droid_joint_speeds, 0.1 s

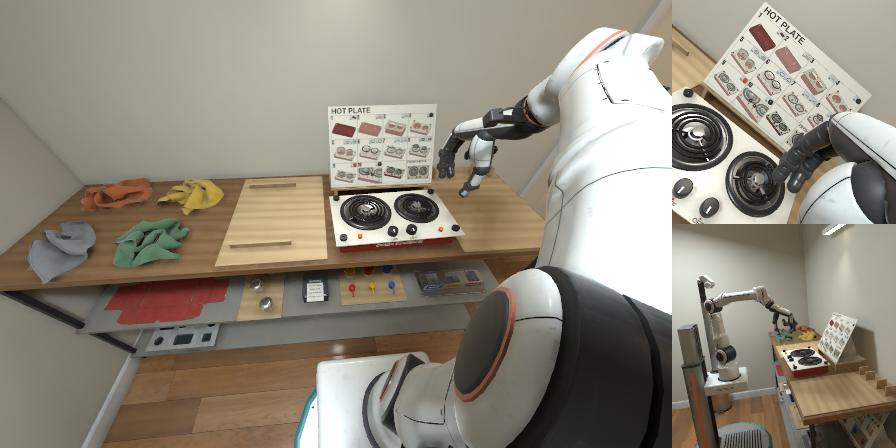R joints 39 -14 101 5 78 -71, 476 -198 295, 1 -1 -100, 100 8 1, 60, tips 21 25 176, 33 107 178, 9 107 178, -14 57 94, -30 55 84. Torso joints 432. Base. Head -5 45. Camera 21 149 621, 70 -6 -71, -9 -100 0

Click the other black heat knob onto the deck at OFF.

[0.04, 0.08, -0.14, -0.03, 0.23, -0.27, 0.56, 0.000, 0.000, 0.000, 0.000, 0.000, 0.000, 0.000, 0.000, 0.000, 0.000, 0.000, 0.000, 0.000, 0.000, 0.000, 0.000, 0.000, 0.000, 0.00, 0.00, 0.00]
